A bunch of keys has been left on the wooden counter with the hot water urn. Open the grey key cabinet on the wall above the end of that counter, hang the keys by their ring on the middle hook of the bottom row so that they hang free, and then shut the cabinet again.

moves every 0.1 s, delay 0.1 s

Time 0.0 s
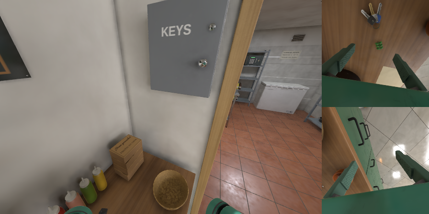C526 R539667278500600500589500454104e529625187 L439666274500600500589500454104e415626186 E527525

hold
E509510
E532535
E561568
E585595
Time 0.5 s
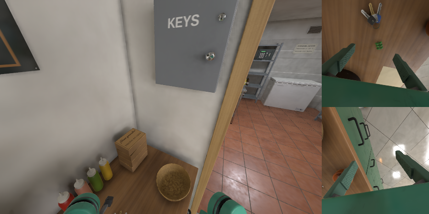C530 R543665275500600500586500448104e527623185 L443664279500600500586500448104e412624192 E531530

E596606
E587596
E562568
hold
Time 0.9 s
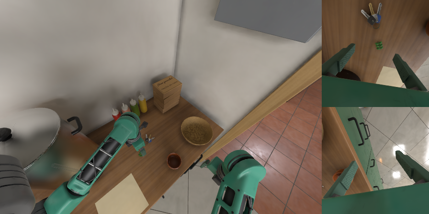C555 R559654258500600500560500420104e510613180 L468654298500600500560500420104e406613229 E553554

hold
hold
hold
hold
hold
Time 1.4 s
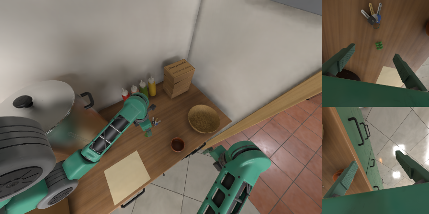C560 R561652254500600500553500415104e506611180 L473652301500600500553500415104e407612238 E557559

hold
B500496500
B501485500
B501471500
B502458500
B503448500
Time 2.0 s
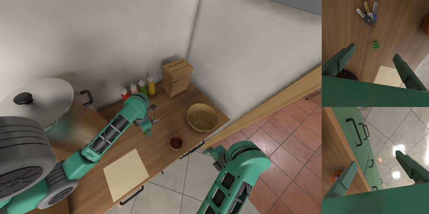C560 R561652254500600500553500415104e506611180 L473652302500600500553500415104e407612238 E557559

B503442500
B503440500
B502442500
B502448500
